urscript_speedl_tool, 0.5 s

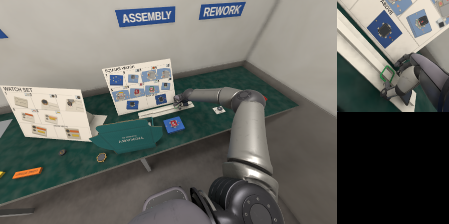R 58 594 540, -7 100 -3, -36 0 93, 30, tips 12 10 91, 13 69 91, 6 37 62, -8 34 55. Base. Head -19 51. Camera 615, 0 78 63, 100 0 0

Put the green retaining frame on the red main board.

speedl(in_tool([0.001, 0.001, 0.013, 0.00, 0.00, 0.01]), a=5)
rq_move(159)
set_thumb([0.000, 0.000, 0.000])
set_index([0.000, 0.000, 0.000])
set_middle([0.000, 0.000, 0.000])
set_ring([0.000, 0.000, 0.000])
set_base([0.000, 0.000, 0.000])
set_head([0.00, 0.00])
